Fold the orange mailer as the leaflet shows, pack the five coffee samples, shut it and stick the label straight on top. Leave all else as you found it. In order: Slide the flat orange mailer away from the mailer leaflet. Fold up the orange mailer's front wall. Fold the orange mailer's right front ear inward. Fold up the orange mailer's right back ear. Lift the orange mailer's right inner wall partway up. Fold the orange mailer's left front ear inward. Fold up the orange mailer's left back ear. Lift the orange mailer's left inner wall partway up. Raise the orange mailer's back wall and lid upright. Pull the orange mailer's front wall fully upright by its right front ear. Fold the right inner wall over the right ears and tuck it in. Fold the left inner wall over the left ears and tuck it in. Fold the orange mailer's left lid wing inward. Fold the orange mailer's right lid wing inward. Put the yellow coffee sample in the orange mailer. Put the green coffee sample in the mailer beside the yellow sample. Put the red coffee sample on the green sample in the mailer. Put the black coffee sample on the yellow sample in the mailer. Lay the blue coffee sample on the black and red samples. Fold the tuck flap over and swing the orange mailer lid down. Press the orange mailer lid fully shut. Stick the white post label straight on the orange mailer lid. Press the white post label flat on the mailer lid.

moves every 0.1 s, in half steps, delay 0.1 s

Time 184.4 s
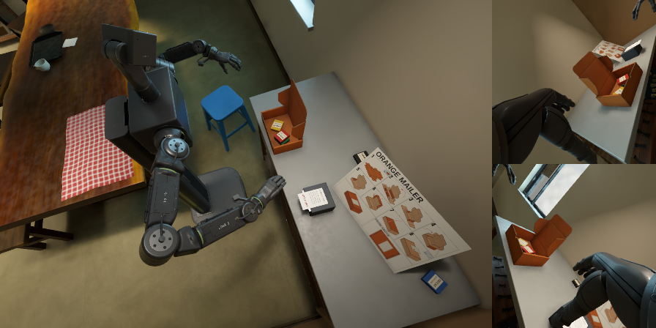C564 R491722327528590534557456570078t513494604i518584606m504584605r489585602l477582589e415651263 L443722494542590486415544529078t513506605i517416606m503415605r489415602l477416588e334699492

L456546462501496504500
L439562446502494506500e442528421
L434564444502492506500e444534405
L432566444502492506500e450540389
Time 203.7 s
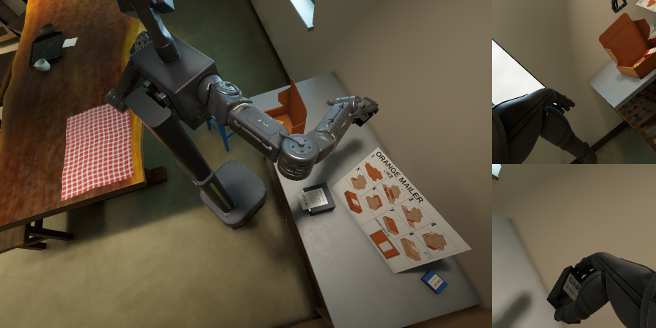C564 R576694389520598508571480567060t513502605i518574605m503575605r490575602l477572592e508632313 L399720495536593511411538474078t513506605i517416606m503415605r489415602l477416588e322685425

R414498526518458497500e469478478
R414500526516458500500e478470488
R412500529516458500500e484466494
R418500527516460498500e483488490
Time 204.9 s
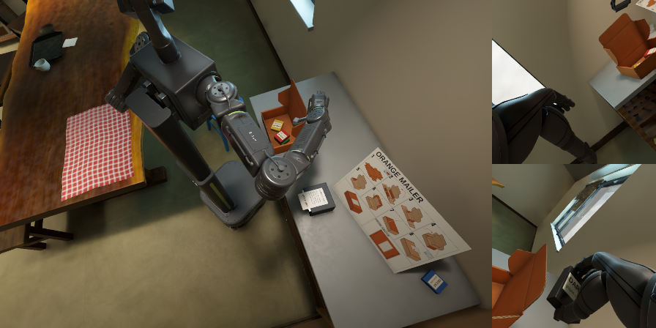C564 R536694402508590543514456589060t513502605i518574605m503575605r489575602l477572592e494642303 L399720495536593511411538474078t513506605i517416606m503415605r489415602l477416588e322685425

hold
L500500500
hold
hold
B499500498
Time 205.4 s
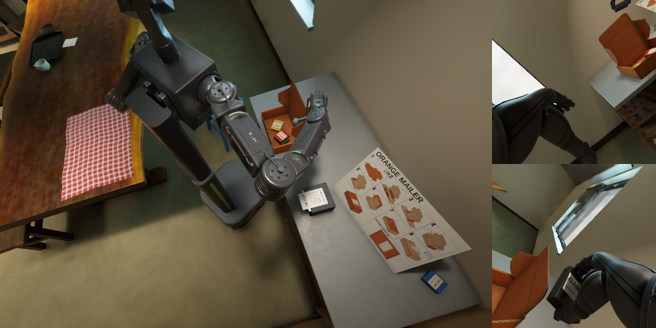C564 R536694403507590544513456589060t513502605i518574605m503575605r489575602l477572592e494643303 L399720495536593511411538474078t513506605i517416606m503415605r489415602l477416588e322685425

B496502489
B491504475
B485506461
Rt499523499i500487500 B481508448
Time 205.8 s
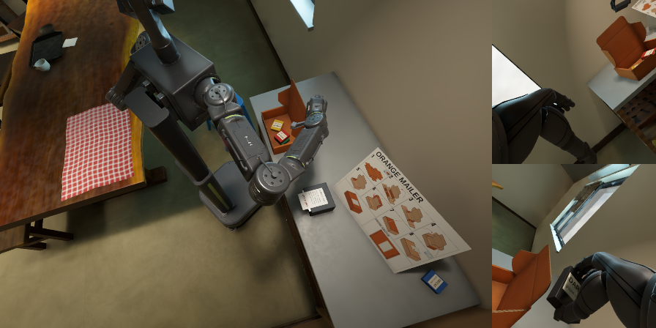C564 R533694393509590543519456588060t513502605i518574605m503575605r489575602l477572592e484643296 L403721494537593508410537480078t513506605i517416606m503415605r489415602l476416588e320685429

B477510438
B475511431
B473512427
B473513426
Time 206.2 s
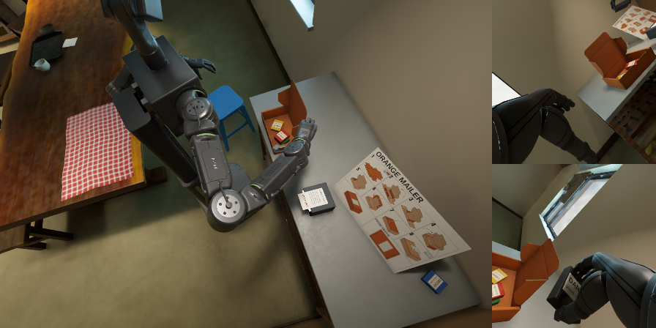C564 R519694363518590541536456582060t513501605i518574605m503575605r489575602l477572592e453643279 L411720488538593501407538498078t513506605i517416606m503415605r489415602l477416588e318685442

B474512429
B476511434
B479509443
B483507454
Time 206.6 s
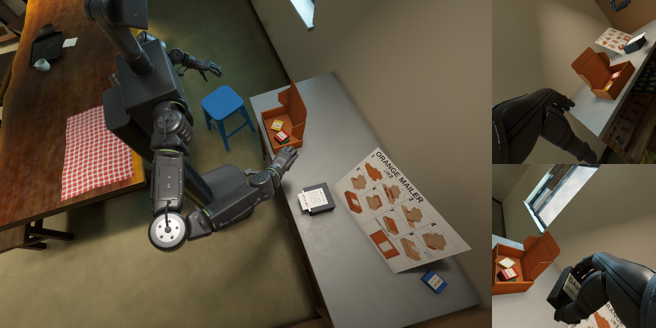C564 R500694338526590536551455573060t513501605i518574605m503575605r489575602l477572592e419643268 L419720482537593493409538516078t513506605i517416606m503415605r489415602l477416588e319685454

B488505468
B493503482
hold
R504502501
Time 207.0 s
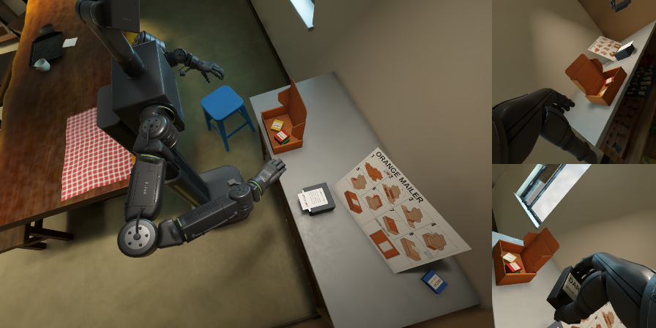C564 R492694331528590534556456570060t513501605i518574605m503575605r489575602l477572592e407643266 L421720480537593491410538522078t513506605i517416606m503415605r489415602l477416588e319685458

hold
hold
hold
hold
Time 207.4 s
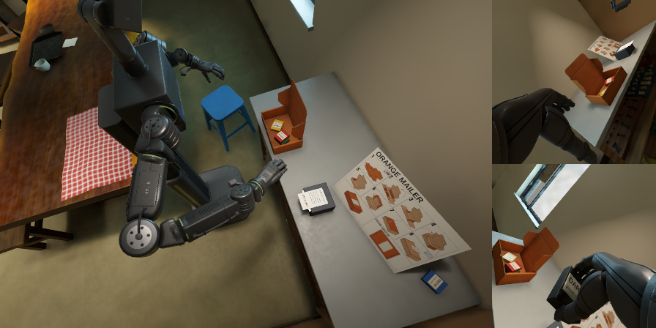C564 R493694331528590534556456570060t513501605i518574605m503575605r489575602l477572592e407643266 L421720480537593491410538522078t513506605i517416606m503415605r489415602l477416588e319685458

R499502502 L499504502
R501514502e500514500 L501516502e500516500
R501532502e500532500 L501532502e500532500
R500550500e500548500 L500548500e500548500
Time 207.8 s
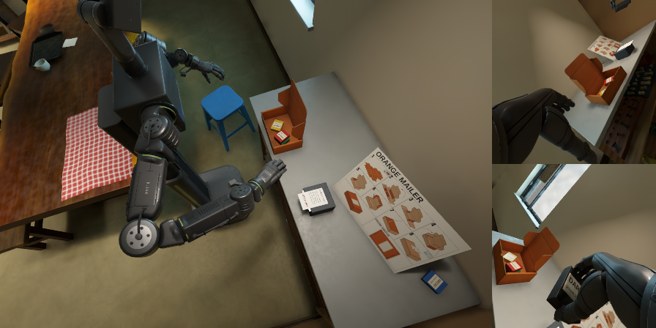C564 R493697331528590534556456570060t513501605i518574605m503575605r489575602l477572592e407645266 L421723480537593491410538522078t513506605i517416606m503415605r489415602l477416588e319687458

R500562500e502558499 L500560500e501554498
R500562500t501524498e502556499 L500562500e501554498
R501554502e500552500 L501556502e502552499
R501548502e500548500 L499550502e500550500
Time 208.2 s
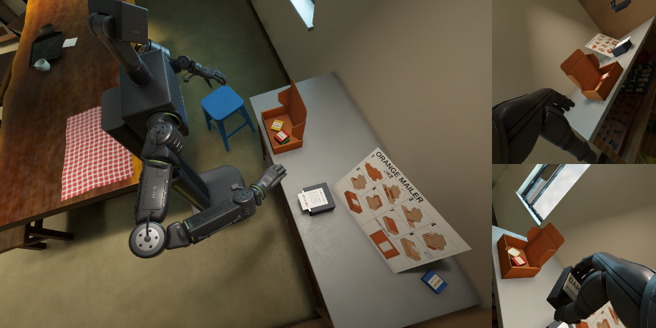C564 R493707331528590534556456570060t513502605i518574606m503575605r489575602l477572592e408655266 L421733480537593491410538522078t513506605i517416606m503415605r489415602l477416588e319696458

R499548502e500550500 L499550502e500550500
R498548501e498550501 L498550501e500550500
R498546501e498550501 L500548500e498550501
R500538500e498546499 L500538500e497548503
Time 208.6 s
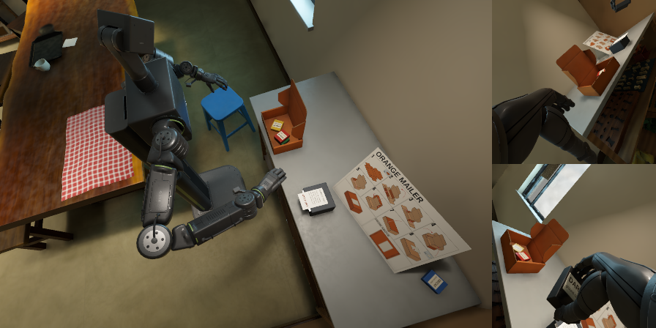C564 R493716331528590534556456570060t513502604i518574606m503575605r489575602l477572592e408663266 L421742480537593491410538522078t513506605i517416606m503415605r489415602l477416588e319705458

R501524502e498532501 L501524502e499534502
hold
hold
hold
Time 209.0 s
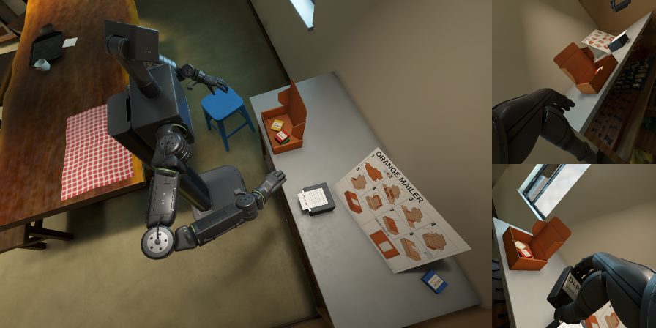C564 R493719331528590534556456570060t513502604i518574606m503575605r489575602l477572592e407667266 L421745480537593491410538522078t513506605i517416606m503415605r489415602l477416588e319710458

hold
Re494518502
Re488534503
R500498500e483546505
Re485546506
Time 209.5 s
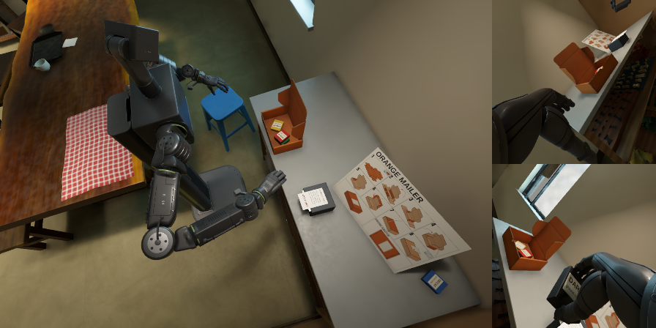C564 R493719331528590534556456570060t513502604i518574606m503575605r489575602l477572592e406672267 L421745480537593491410538522078t513506605i517416606m503415605r489415602l477416588e319710458

Re485542506
hold
hold
hold
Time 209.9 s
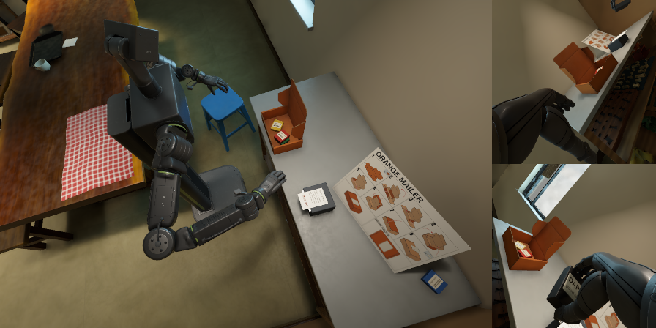C564 R493719331528590534556456570060t513502604i518574606m503575605r489575602l477572592e404677268 L421745480537593491410538522078t513506605i517416606m503415605r489415602l477416588e319710458

hold
R504518530497500503500
R510536557493500506500
R514542579490502509500
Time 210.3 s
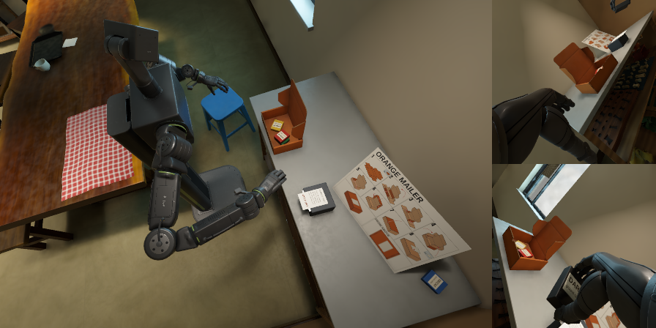C564 R494721335527591533557458571060t513502604i518574606m503575605r489575602l477572592e409674267 L421745480537593491410538522078t513506605i517416606m503415605r489415602l477416588e319710458

R515534589490502509500e612452506 L501500502
R513526600492500508500e614472516
R515522604491500507500
R517520605490500507500t499523498m501494499
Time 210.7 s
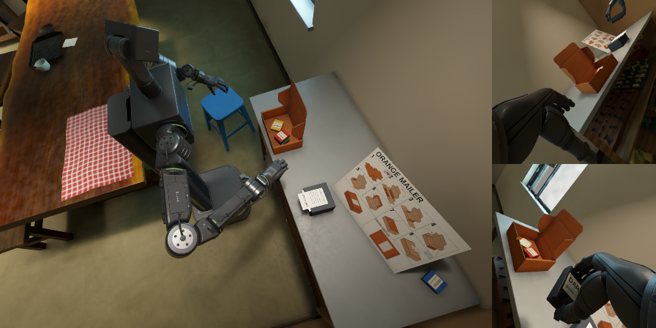C564 R496727351521594527559466573060t513502604i518574606m503575605r489575602l477572592e429668269 L421745480537593491410538522078t513506605i517416606m503415605r489415602l477416588e319710458

R519520605490502507500
R519522607490502507500e630492563 Le500500500
R519524607490504507500e623502576
R514518587
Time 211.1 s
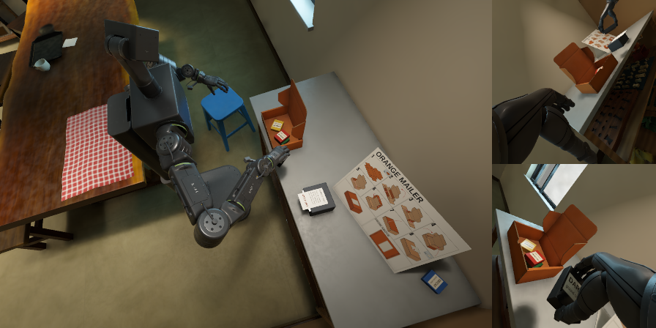C564 R499732369516596521561474575060t513501604i518574606m504575605r490575602l477572592e452666279 L421745480537593491410538522078t513506605i517416606m503415605r489415602l477416588e319709458

R508508550
R501502518498502501500
hold
hold
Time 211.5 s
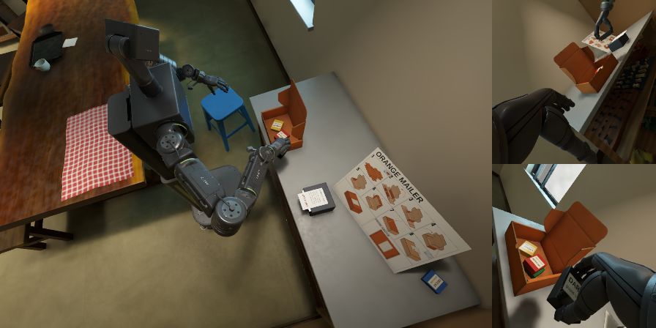C564 R500733376515597519562476574060t513501604i518574606m504575605r490575602l477572592e459667284 L421745480537593491410538522078t513506605i517416606m503415605r489415602l477416588e319709458

R499504502
R493532527
R485562558t501523499i499488500
R477572589498500499500
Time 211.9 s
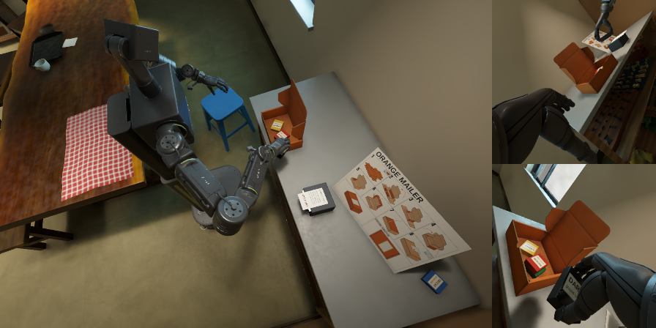C564 R499738380515597518562476574060t513501604i518574606m504575605r490575602l477572592e462670288 L421745480537593491410538522078t513506605i517416606m503415605r489415602l477416588e319709458

R475562611495502495500
R477538625490502493500e577552618
R476518631487504491500e575538635
R478506635485504490500e569526649
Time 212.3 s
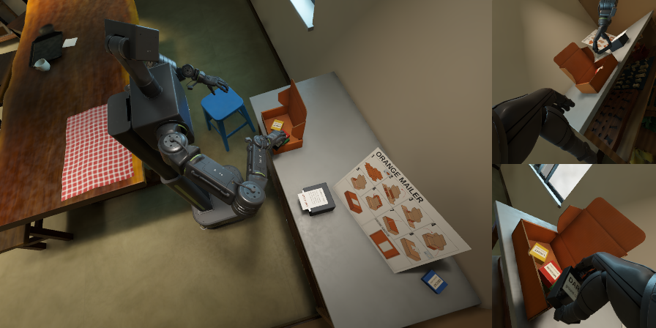C564 R496747400518597513563478575060t513501604i518574606m504575605r489575602l477572592e475680307 L421745480537593491410538522078t513506605i517416606m503415605r489415602l477416588e319710458

R476502636485504490500e554524655
R476502636483504490500e539522661
R478504631483504492500e524518659
R498520604484504496500
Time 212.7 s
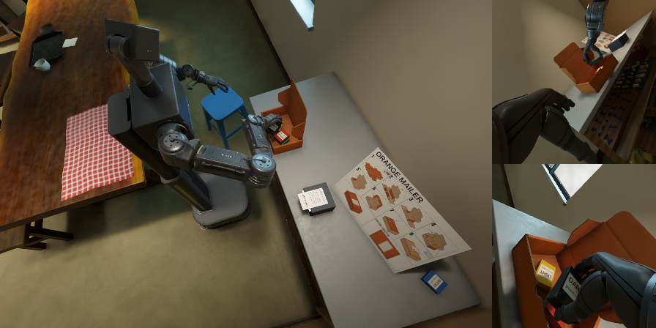C564 R493748423524597502564483575060t513501604i518574606m504575605r489575602l477572592e483684334 L421745480537593491410538522078t513506605i517416606m503415605r489415602l477416588e319709458

R519538576488502501500
R533554551490502507500
R535560536492502508500
R524562520
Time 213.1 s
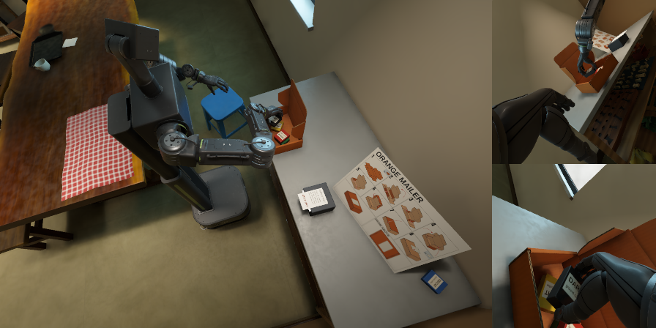C564 R497756435521598495565490575060t513501604i518574606m504575605r489575602l477572592e482687349 L421745480537593491410538522078t513506605i517416606m503415605r489415602l477416588e319709458

R515560508e489528526
R506550500
R503536497
R499520496
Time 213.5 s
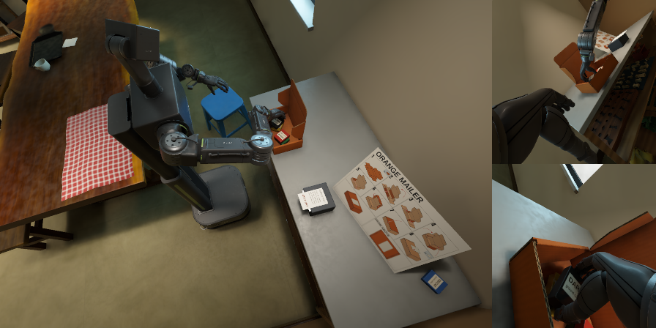C564 R499765436520598494566491575060t513502604i518574606m504575605r489575602l477572592e480692353 L421745480537593491410538522078t513506605i517416606m503415605r489415602l477416588e319710458

hold
hold
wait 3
R501498496
R500498494
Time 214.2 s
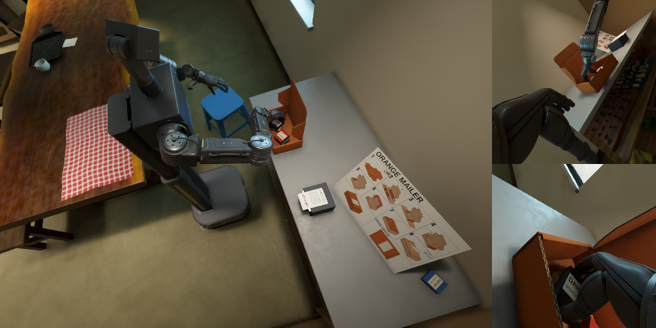C564 R499766436520598494566491575060t513501604i518574606m504575605r489575602l477572592e480693353 L421745480537593491410538522078t513506605i517416606m503415605r489415602l477416588e319710458

R500498494
hold
hold
hold
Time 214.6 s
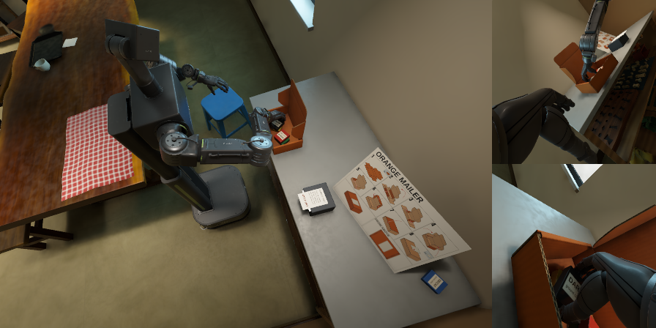C564 R499766436520598494566491575060t513502604i518574606m504575605r489575602l477572592e480692352 L421745480537593491410538522078t513506605i517416606m503415605r489415602l477416588e319710458

Re495510497
Re486536485
Re475558476
Re463574473
Re458576476
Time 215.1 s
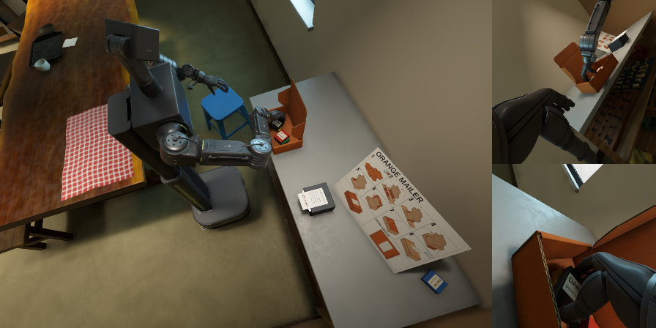C564 R499766436520598494566492575060t513502604i518574606m504575605r489575602l477572592e476700349 L421745480537593491410538522078t513506605i517416606m503415605r489415602l477416588e319709458

Re453576482
Re459560489
Rt499523499m499494500
hold
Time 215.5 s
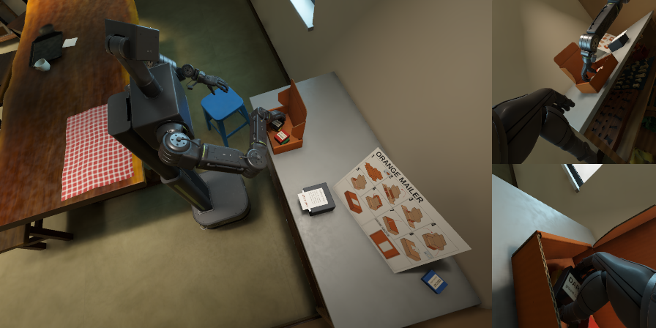C564 R499766435520598494566492575060t513502604i518574606m504575605r489575602l477572592e470711346 L421745480537593491410538522078t513506605i517416606m503415605r489415602l477416588e319709458

hold
hold
Rt500520499i501489499m500495499
Rt500508500i500496500m500498500r500498500
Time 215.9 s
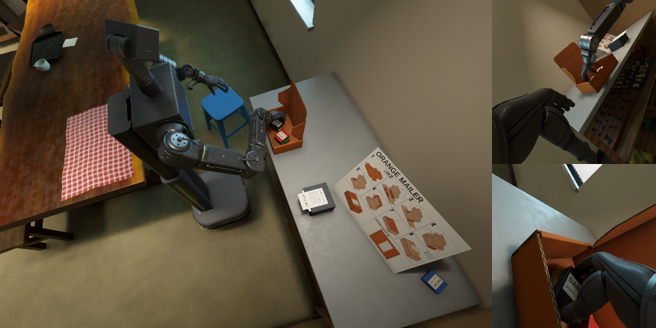C564 R499766436520598494566491575060t513501604i517574606m503575605r489575602l477572592e469711346 L421745480537593491410538522078t513506605i517416606m503415605r489415602l477416588e319709458

Rt500499500i500501500m500501500r500501500
Rt500499500l500501500
Rt500499500i500502500m500502500r500502500l500502500
Rt500499500i500502500m500503500r500503500l500503500
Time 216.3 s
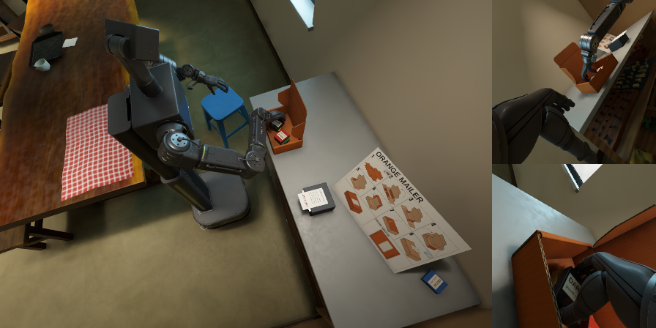C564 R499766436520598494566491575065t513499604i518576606m503576605r489576602l477573592e469711346 L421745480537593491410538522078t513506605i517416606m503415605r489415602l477416588e319709458

Rt500497500i500505500m500505500r500505500l500504499
Rt500494500i500507500m500508500r500508500l500510496
Rt500496500l500508497
Ri500503500
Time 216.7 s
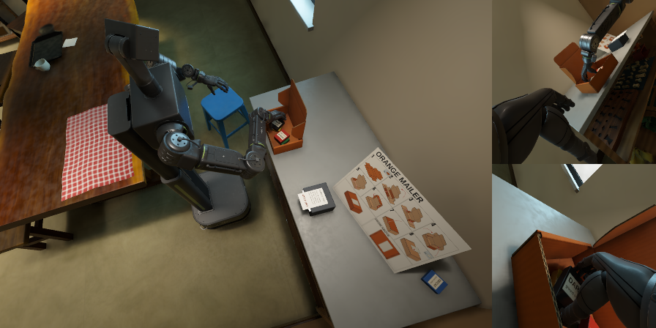C564 R499766436520598494566491575078t513493604i518583605m503584606r489584602l477581589e469711346 L421745480537593491410538522078t513506605i517416606m503415605r489415602l476416588e319709458

Rl500503498
Rl500502499
hold
hold
R499496498
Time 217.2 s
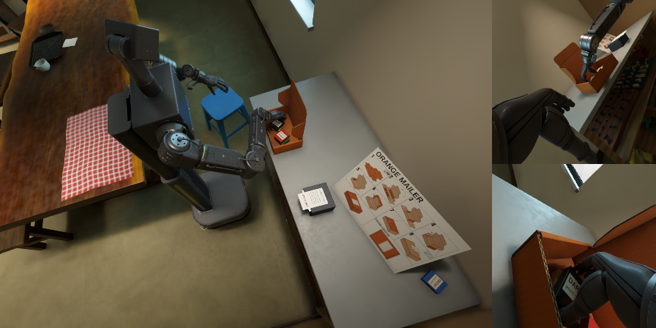C564 R499766436520598494566491575078t513494604i518584606m503585606r489585602l477585587e469711346 L421745480537593491410538522078t513506605i517416606m503415605r489415602l477416588e319709458

R499474496
R496442495
R483420484511504503500
R467416470522506506500
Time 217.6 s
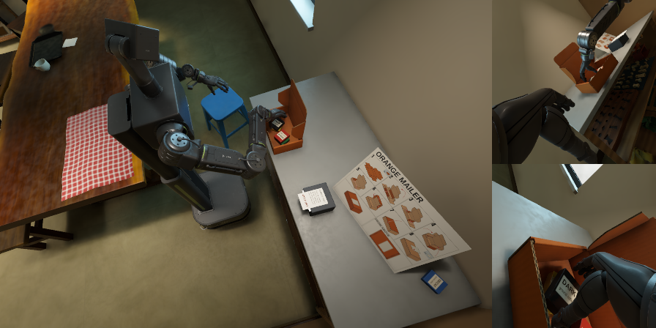C564 R498759435520598495566490575078t513494604i518584606m503585606r489585602l477585588e471709344 L421745480537593491410538522078t513506605i517416606m503415605r489415602l477416588e319709458

R458426447531506508500
R459438426533506507500
R476458405526502505500
R496478389515496502500e479472373
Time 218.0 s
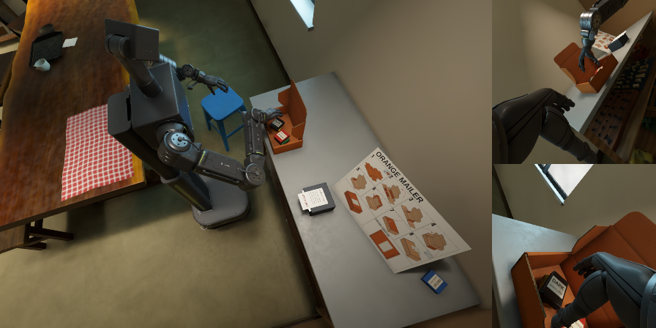C564 R492747425516598513569480570078t513494604i518584606m503585606r489585602l477585588e469709326 L421745480537593491410538522078t513506605i517416606m503415605r489415602l477416588e319709458

R512492380506492500500e478456371
R519498376504492499500e473446375
R521498374502492499500
R521498374502492499500
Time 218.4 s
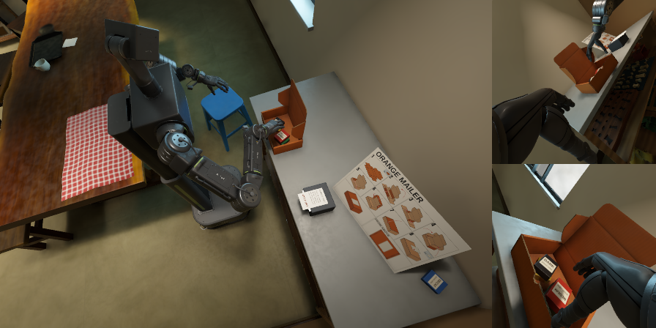C564 R495746404516597517565477572078t513494604i518584606m503585606r489585602l477585588e464701305 L421745480537593491410538522078t513506605i517416606m503415605r489415602l477416588e319710458

R516492373504492499500
R511484375505494496500
R503470379507496494500
R496460383507496494500
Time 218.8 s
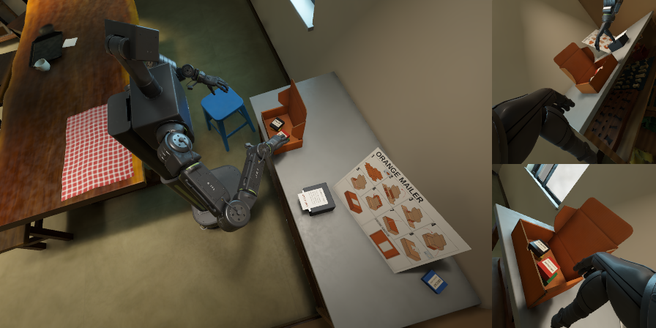C564 R497744382517596520562473574078t513494604i518584606m503585606r489585602l477585588e454689286 L421745480537593491410538522078t513506605i517416606m503415605r489415602l477416588e319710458

R492454384509498493500
R490450384509498493500
R489450385509498493500
R489450385509500493500
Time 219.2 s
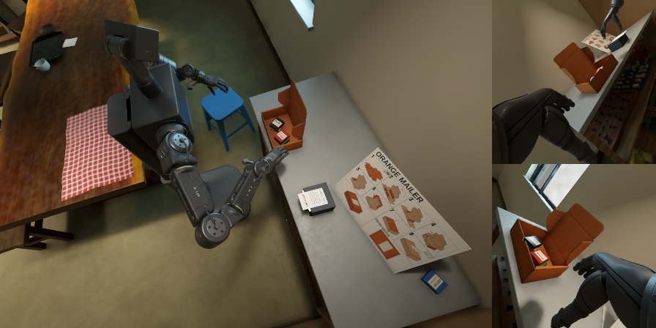C564 R496735362521594525560467573078t513494604i518584606m503585606r489585602l477585588e440672273 L421745480537593491410538522078t513506605i517416606m503415605r489415602l476416588e319710458

R489450387510500493500
R489452387510498493500
R489452387510498493500
R489454387509498493500
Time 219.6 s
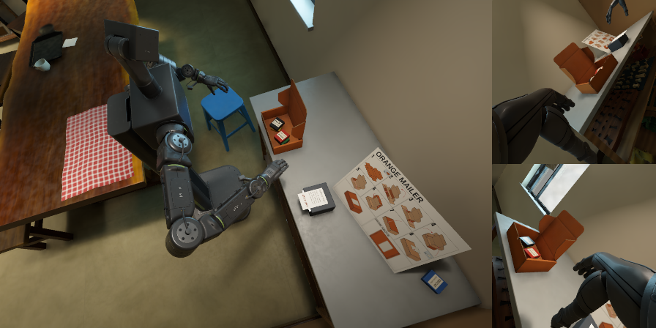C564 R494726342525591531557460571078t513494604i518584606m503585606r489585602l477585588e425657268 L421745480537593491410538522078t513506605i517416606m503415605r489415602l477416588e319710458

R491466415507500494500
R495482454
hold
hold
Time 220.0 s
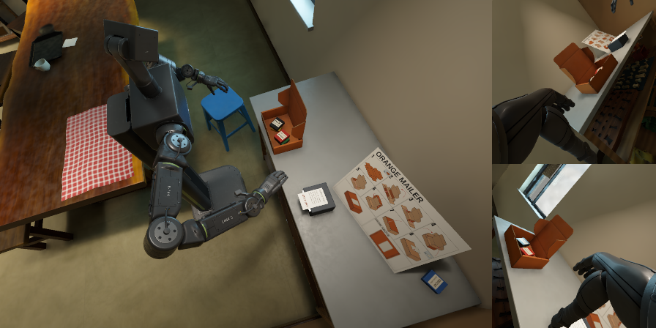C564 R493722331528590534556456570078t513494604i518584606m503585606r489585602l477585588e418651268 L421745480537593491410538522078t513506605i517416606m503415605r489415602l477416588e319710458

hold
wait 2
R499500502
R499500504
hold
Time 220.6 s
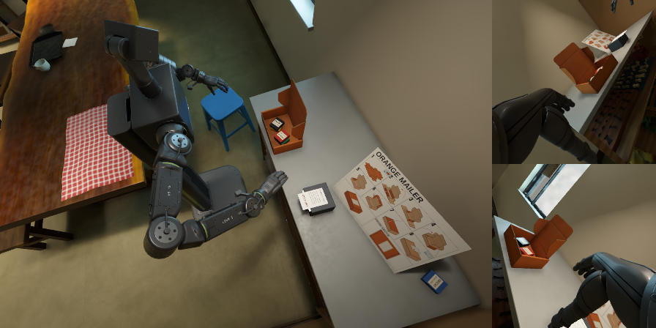C564 R493722331528590534556456570078t513494604i518584606m503585606r489585602l477585588e418651268 L421745480537593491410538522078t513506605i517416606m503415605r489415602l477416588e319709458

hold
hold
hold
R501494502e502492499 L500494500e500492500
R501480502e502480499 L500480500e500480500
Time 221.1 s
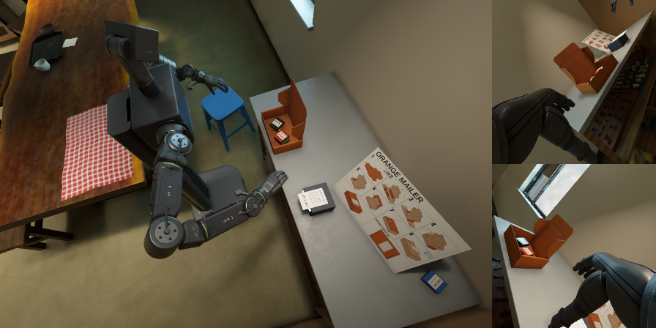C564 R493722332528590534556456570078t513494604i518584606m503585606r489585602l477585588e418651268 L421745480537593491410538522078t513506605i517416606m503415605r489415602l477416588e319709458

R501462502e502462499 L500462500e500462500
R498446501e500448500 L499448502e499450502
R498434501e496436501 L499436502e497444503
R498438501e498440501 L499438502e499446502
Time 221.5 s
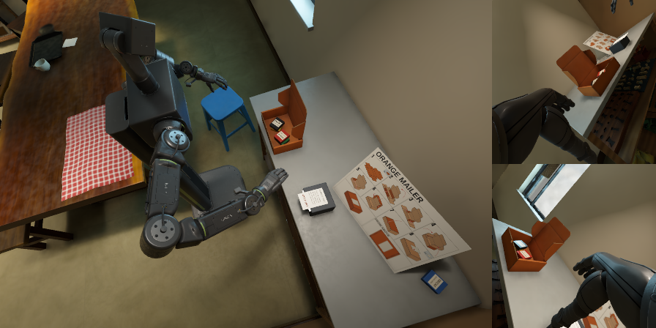C564 R493714332528590534556456570078t513494604i518584606m503585606r489585602l477585588e418642268 L421737480537593491410538522078t513506605i517416606m503415605r489415602l477416588e319702458

R501442502e500444500 L500442500e501448502
R501448502e500450500 L500448500e500448500
R501448502e500450500 L500450500e500448500
R498450501e500450500 L501450502e500450500
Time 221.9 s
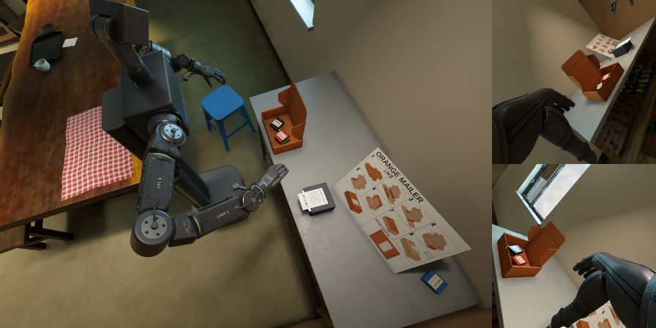C564 R493704332528590534556456570078t513494604i518584606m503585606r489585602l477585588e418633268 L421727480537593491410538522078t513506605i517416606m503415605r489415602l477416588e319692459

R499454502e502454499 L501456502e502452499
R499468502e504466499 L501468502e503458497
hold
R500494500
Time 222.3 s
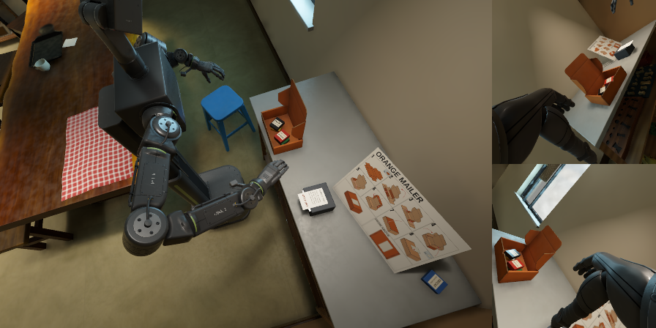C564 R493698332528590534556456570078t513494604i518584606m503585606r489585602l477585588e418626268 L421721480537593491410538522078t513506605i517416606m503415605r489415602l477416588e319685458

hold
hold
hold
B500499501
L498500501 B499496504
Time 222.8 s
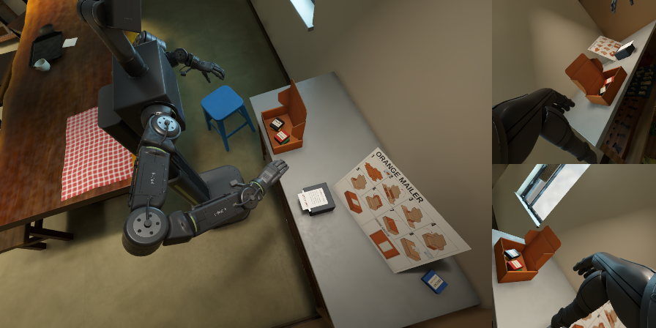C564 R493698332528590534556456570078t513494604i518584606m503585606r489585602l477585588e419626268 L421721480537593491410538522078t513506605i517416606m503415605r489415602l477416588e319685458

B497490509
B495483515
B494477521
B493471527
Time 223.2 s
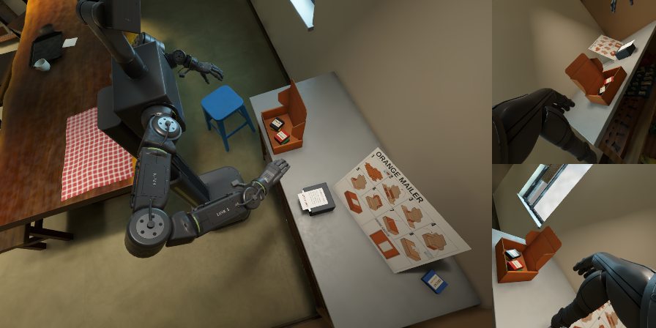C564 R495697331527590535554456572078t513494604i518584606m503585606r489585602l477585588e424626263 L418721477537593492409538519078t513506605i517416606m503415605r489415602l476416588e316685449

B491465532
B490459537
B489455542
B488450546
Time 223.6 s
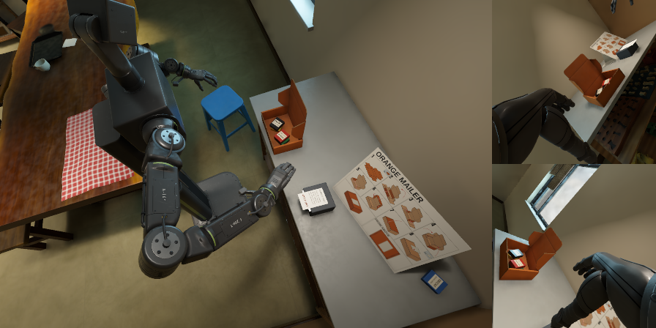C564 R501697327523590537546456577078t513494604i518584606m503585606r489585602l477585588e438626251 L410721464538593496408538509078t513506605i517416606m503415605r489415602l477416588e311685425

B487446549
B487442553
B487440556
B486437558
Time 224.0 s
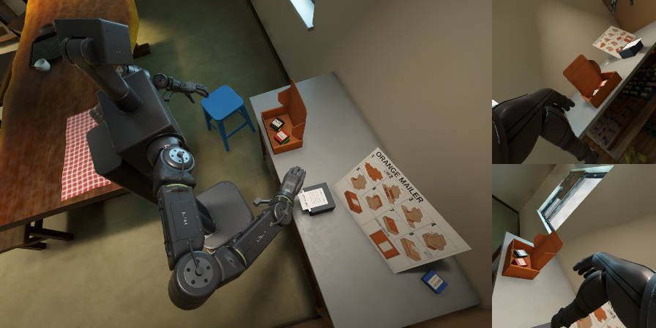C564 R511697322517590540534456583078t513494604i518584606m503585606r489585602l477585588e461626238 L400721443538593502408538496078t513506605i517416606m503415605r489415602l477416588e309685389

B485435559
B485433561
B485433562
B485433562
